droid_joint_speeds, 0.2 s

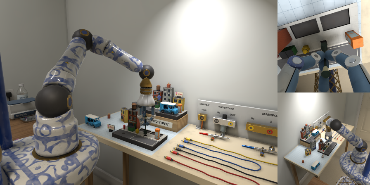R joints -40 46 -69 113 50 60 79, 464 -87 891, -1 -1 -100, -67 -74 2, 0, tips 0 -6 147, 8 5 147, -8 5 147. Torso joints 501. Base. Camera -205 -575 1206, 77 61 -19, 62 -78 1

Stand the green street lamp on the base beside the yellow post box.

[0.01, 0.03, 0.05, -0.01, 0.00, -0.02, -0.04, 1.00, 0.000, 0.000, 0.000, 0.000, 0.000, 0.000, 0.000, 0.000, 0.000, 0.000, 0.000, 0.000, 0.00]
